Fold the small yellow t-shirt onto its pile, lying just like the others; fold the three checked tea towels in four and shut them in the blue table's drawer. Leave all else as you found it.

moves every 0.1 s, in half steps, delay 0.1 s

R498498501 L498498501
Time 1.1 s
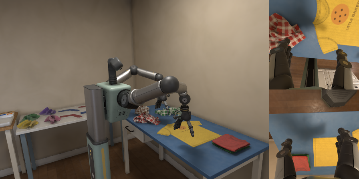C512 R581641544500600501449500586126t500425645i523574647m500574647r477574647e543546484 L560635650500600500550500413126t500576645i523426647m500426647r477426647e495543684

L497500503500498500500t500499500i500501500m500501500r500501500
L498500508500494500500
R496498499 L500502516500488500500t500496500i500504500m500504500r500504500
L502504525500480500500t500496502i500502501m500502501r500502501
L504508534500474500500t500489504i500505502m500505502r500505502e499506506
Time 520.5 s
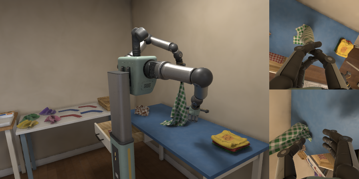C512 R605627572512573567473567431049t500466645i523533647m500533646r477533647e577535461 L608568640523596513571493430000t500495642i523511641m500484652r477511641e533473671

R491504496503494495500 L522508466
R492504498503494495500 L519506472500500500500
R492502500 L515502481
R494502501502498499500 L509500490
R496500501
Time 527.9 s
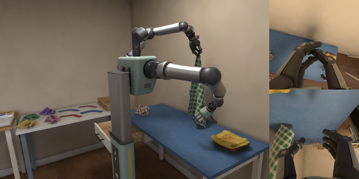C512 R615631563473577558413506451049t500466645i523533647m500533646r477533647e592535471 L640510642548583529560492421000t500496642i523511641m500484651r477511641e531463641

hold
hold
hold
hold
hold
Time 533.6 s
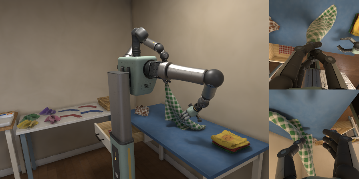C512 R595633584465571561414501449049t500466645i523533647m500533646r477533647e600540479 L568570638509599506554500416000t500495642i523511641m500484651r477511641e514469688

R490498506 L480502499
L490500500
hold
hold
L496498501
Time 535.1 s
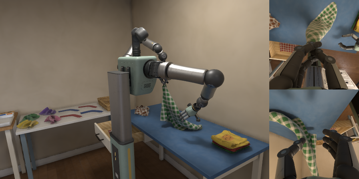C512 R593633585464571561414500449049t500466645i523533647m500533646r477533647e600540480 L564570638508600505554500416000t500496642i523511641m500484651r477511641e513469688

hold
hold
hold
hold
hold
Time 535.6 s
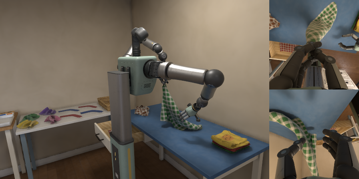C512 R593633585464571561414500449049t500466645i523533647m500533646r477533647e600540480 L564570638508600505554500416000t500495642i523511641m500484651r477511641e513469688

hold
R497502505
R495506513500498500500
R494512525500494502500 L498498501
R491516537498492501500i500499500
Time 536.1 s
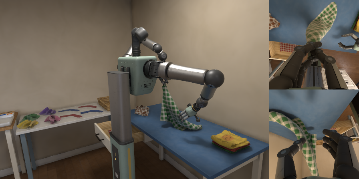C512 R593634586464571561414500448049t500466645i523533647m500533646r477533647e603541483 L564570638508600505554500416000t500496642i523511641m500484651r477511641e513469688

R491520545498492501500t500501500m500499500r500499500
R491524549498490501500e541516563
R490526551498490501500t500503500i500498500r500498500e541514569
R490526553498490501500t500501500i500499500m500499500r500499500e536522572
R490526551498490501500t500502500i500498500m500499500r500499500e531524571
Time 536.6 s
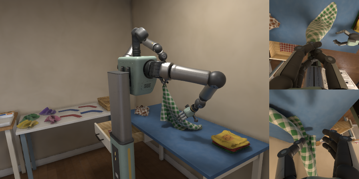C512 R591642601456571555420497440047t500467645i523531647m500532646r477531647e613545499 L565570638508600505554500416000t500494642i523511641m500484651r477511641e513469688

R490526551498490501500t500501500i500500499
R489522545500490502500
R490518541500492502500i500500499
R493512529498494501500i500500501m500499500
R494508517
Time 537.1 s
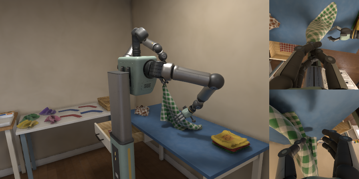C512 R589648612450571550425494434046t500468645i523531646m500531646r477531647e618550514 L565570638508600505554500416000t500496642i523511641m500484651r477511641e513469688

R496502507
hold
Ri500500499
hold
hold
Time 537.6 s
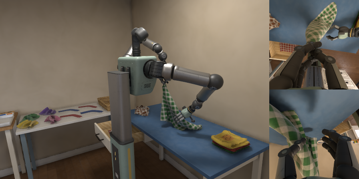C512 R589648613450571550425494434045t500468645i523530646m500531646r477531647e618551515 L564570638508600505554500416000t500494642i523511641m500484651r477511641e513469688

hold
hold
hold
hold
hold
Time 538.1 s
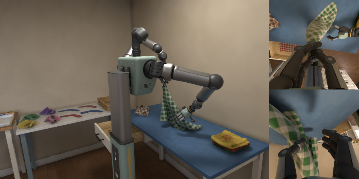C512 R589648613450571550425494434045t500468645i523531646m500531646r477531647e618551515 L564570638508600505554500416000t500496642i523511641m500484651r477511641e513469688

hold
hold
hold
hold
hold
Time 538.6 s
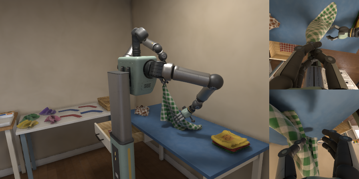C512 R589648613450571550425494434045t500468645i523531646m500531646r477531647e618551515 L564570638508600505554500416000t500495642i523511641m500484651r477511641e513469688

hold
hold
hold
hold
hold
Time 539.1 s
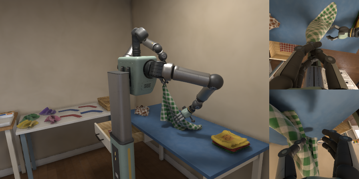C512 R589648613450571550425494434045t500468645i523531646m500531646r477531647e618551515 L564570638508600505554500416000t500496642i523511641m500484651r477511641e513469688

hold
hold
R495500505502498499500
R489500510
R481502518505496497500
R475502527509494496500
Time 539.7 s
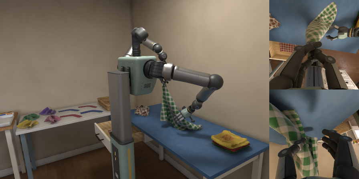C512 R588648614450570550426495433045t500468645i523531646m500531646r477531647e618552516 L564570638508600505554500416000t500494642i523511641m500484651r477511641e513469688

R469502536512492494500
R468502540512492494500
R464504541512492494500
R466504539512492493500
R466504539512492493500
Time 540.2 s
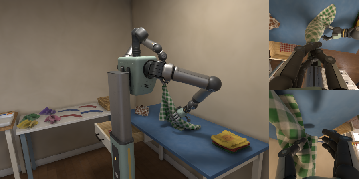C512 R580649624449567554431506427045t500468645i523531646m500531646r477531647e618557523 L564570638508600505554500416000t500496642i523511641m500484651r477511641e513469688

R466504539512492494500e502514537
R469504538510492494500
R474502533510492494500
R480500522507496497500
R487500511504498499500
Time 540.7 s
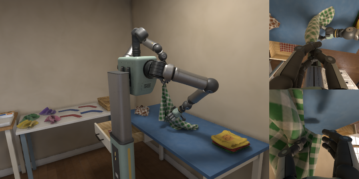C512 R572651634448565556437517424045t500468645i523531646m500531646r477531647e618560531 L564570638508600505554500416000t500494642i523511641m500484651r477511641e513469688

hold
hold
hold
hold
hold
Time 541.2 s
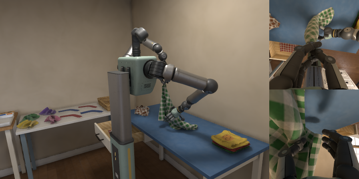C512 R571651635448564557438518424045t500468645i523531646m500531646r477531647e618561531 L564570638508600505554500416000t500496642i523511641m500484651r477511641e513469688

hold
hold
hold
hold
hold
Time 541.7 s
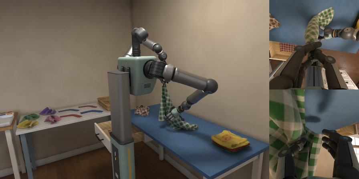C512 R571651635448564557438518424045t500468645i523531646m500531646r477531647e618561531 L564570638508600505554500416000t500494642i523511641m500484651r477511641e513469688

hold
hold
hold
R490498498
R484500496
R476502496
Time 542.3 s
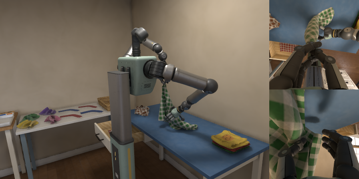C512 R570651635448564557438518424045t500468645i523531646m500531646r477531647e618561531 L564570638508600505554500416000t500495642i523511641m500484651r477511641e513469688

R469504501
R468504513
R474504523
R480504522
R486502515
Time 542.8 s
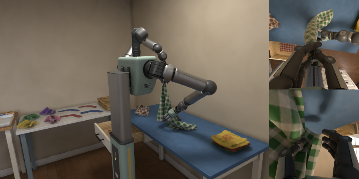C512 R563652637448564557438517424045t500468645i523531646m500531646r477531647e617564535 L564570638508600505554500416000t500495642i523511641m500484651r477511641e513469688

hold
R498498501
hold
hold
hold
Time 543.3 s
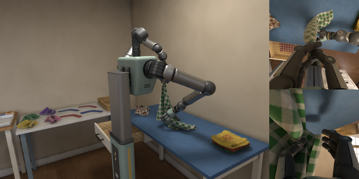C512 R562652639448564557438517424045t500468645i523531646m500531646r477531647e616565536 L564570638508600505554500416000t500495642i523511641m500484651r477511641e513469688

hold
hold
hold
hold
hold
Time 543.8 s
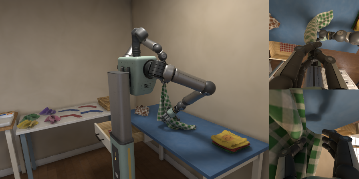C512 R562652639448564557438518424045t500468645i523531646m500531646r477531647e616565536 L564570638508600505554500416000t500495642i523511641m500484651r477511641e513469688

hold
hold
hold
hold
hold
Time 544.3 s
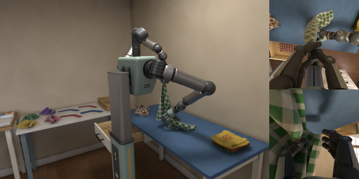C512 R562652639448564557438518424045t500468645i523531646m500531646r477531647e616565536 L564570638508600505554500416000t500495642i523511641m500484651r477511641e513469688

hold
hold
hold
R496498501
R493500504
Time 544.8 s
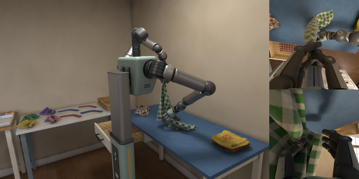C512 R562652639448564557438518424045t500468645i523531646m500531646r477531647e616565536 L564570638508600505554500416000t500495642i523511641m500484651r477511641e513469688

R488500509r500499500
R485500513t500501500i500499500m500499500
R482500516t500503500
R479500518t500501500r500499500
R477500517t500502500
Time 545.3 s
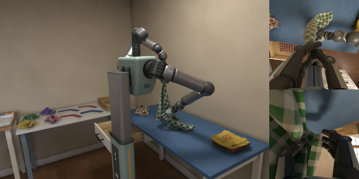C512 R559653643448564557438518424043t500469645i523530646m500530646r477530647e616566540 L564570638508600505554500416000t500495642i523511641m500484651r477511641e513469688

R477500517t500505499i500497500m500497500r500497500
R480500516t500509498i500495499m500495499r500495499
R482500514t500510498i500495499m500494499r500494499
R488500509t500506499i500496500
R493500504t500502500
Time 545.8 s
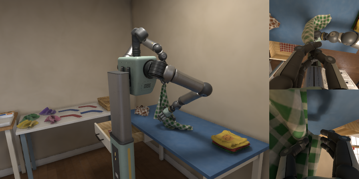C512 R554653647448564557438517424029t500478643i523525645m500525646r477525646e614569544 L564570638508600505554500416000t500495642i523511641m500484651r477511641e513469688

R496500501
Rt500499501m500499501r500499501
Rt500498501
Rm500500501
hold
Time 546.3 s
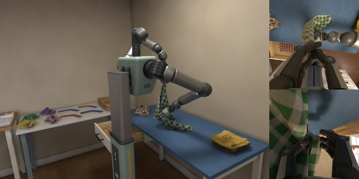C512 R554653647448564557438517424029t500477644i523524646m500524647r477523647e614569544 L564570638508600505554500416000t500495642i523511641m500484651r477511641e513469688

hold
hold
R500498498
hold
Rt500499501
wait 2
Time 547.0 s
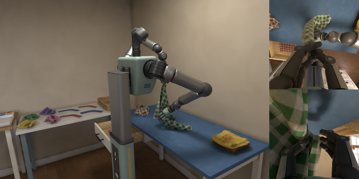C512 R554653647448564557438517424031t500475645i523524646m500524647r477523647e614569544 L564570638508600505554500416000t500496642i523511641m500484651r477511641e513469688

hold
Rm500499500
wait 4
R500498492
R507496481 L496498499500498500500
R516494467t500499500i500501501m500502500r500501500e508482473 L498496500500496500500
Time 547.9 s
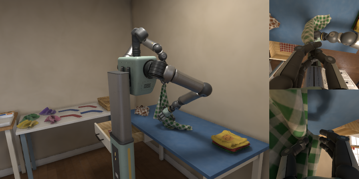C512 R554653646448564557438517424030t500475645i523524646m500523647r477523647e615568542 L564570638508600504554500416000t500496642i523511641m500484651r477511641e513469688

R522492452 L500492500500494498500
R528490443t500495500i500504500m500505500r500505500 L502488500500492498500
R529488437t500498500i500501500m500501500r500501500 L504484501500490498500
R529486437t500495500i500503500m500504500r500504500 L505478503500490498500
R529486439500502500500t500495500i500504500m500504500r500504500 L507474504501490496500
